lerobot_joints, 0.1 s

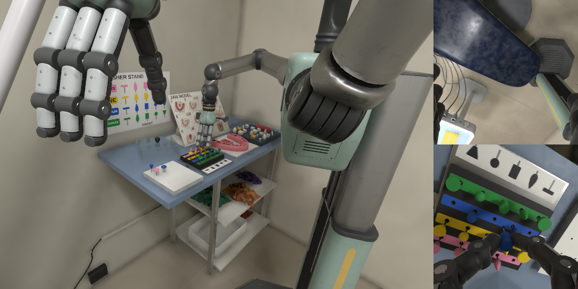R joints 109 62 -118 120 -72 7 53, 436 -293 113, -2 11 -99, -7 99 11, 9, tips 0 -14 145, 23 88 140, 0 12 147, -23 90 140. L joints 16 147 -3 112 -83 57 -165, 318 459 457, 0 0 -100, 0 -100 0, 126, tips 0 76 145, 23 -74 147, 0 -74 147, -23 -74 147. Torso joints 773. Base. Camera 164 676 520, 21 -90 -39, -97 -25 7
{"right_j1.pos": 109.3, "right_j2.pos": 61.9, "right_j3.pos": -117.5, "right_j4.pos": 120.0, "right_j5.pos": -72.0, "right_j6.pos": 7.1, "right_j7.pos": 52.6, "right_grip.pos": 7, "right_thumb_x.pos": 0.0, "right_thumb_y.pos": -13.9, "right_thumb_z.pos": 145.2, "right_index_x.pos": 23.0, "right_index_y.pos": 88.3, "right_index_z.pos": 140.5, "right_middle_x.pos": 0.0, "right_middle_y.pos": 12.3, "right_middle_z.pos": 147.1, "right_ring_x.pos": -23.0, "right_ring_y.pos": 89.8, "right_ring_z.pos": 139.5, "left_j1.pos": 16.3, "left_j2.pos": 146.6, "left_j3.pos": -2.6, "left_j4.pos": 111.9, "left_j5.pos": -83.5, "left_j6.pos": 57.1, "left_j7.pos": -164.6, "left_grip.pos": 100, "left_thumb_x.pos": 0.0, "left_thumb_y.pos": 75.7, "left_thumb_z.pos": 144.9, "left_index_x.pos": 23.0, "left_index_y.pos": -74.1, "left_index_z.pos": 146.5, "left_middle_x.pos": 0.0, "left_middle_y.pos": -74.1, "left_middle_z.pos": 146.5, "left_ring_x.pos": -23.0, "left_ring_y.pos": -74.1, "left_ring_z.pos": 146.5, "t1.pos": 772.6, "forward.pos": 0.0, "left.pos": 0.0, "turn_left.pos": 0.0}

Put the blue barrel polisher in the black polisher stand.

{"right_j1.pos": 106.8, "right_j2.pos": 62.0, "right_j3.pos": -118.4, "right_j4.pos": 118.6, "right_j5.pos": -70.2, "right_j6.pos": 5.1, "right_j7.pos": 51.1, "right_grip.pos": 0, "right_thumb_x.pos": 0.0, "right_thumb_y.pos": -6.6, "right_thumb_z.pos": 142.6, "right_index_x.pos": 23.0, "right_index_y.pos": 91.7, "right_index_z.pos": 138.0, "right_middle_x.pos": 0.0, "right_middle_y.pos": 0.8, "right_middle_z.pos": 142.7, "right_ring_x.pos": -23.0, "right_ring_y.pos": 91.9, "right_ring_z.pos": 138.6, "left_j1.pos": 16.3, "left_j2.pos": 146.6, "left_j3.pos": -2.6, "left_j4.pos": 111.9, "left_j5.pos": -83.5, "left_j6.pos": 57.1, "left_j7.pos": -164.7, "left_grip.pos": 100, "left_thumb_x.pos": 0.0, "left_thumb_y.pos": 75.7, "left_thumb_z.pos": 144.9, "left_index_x.pos": 23.0, "left_index_y.pos": -74.1, "left_index_z.pos": 146.5, "left_middle_x.pos": 0.0, "left_middle_y.pos": -74.1, "left_middle_z.pos": 146.5, "left_ring_x.pos": -23.0, "left_ring_y.pos": -74.1, "left_ring_z.pos": 146.5, "t1.pos": 772.7, "forward.pos": -0.1, "left.pos": 0.1, "turn_left.pos": 0.0}
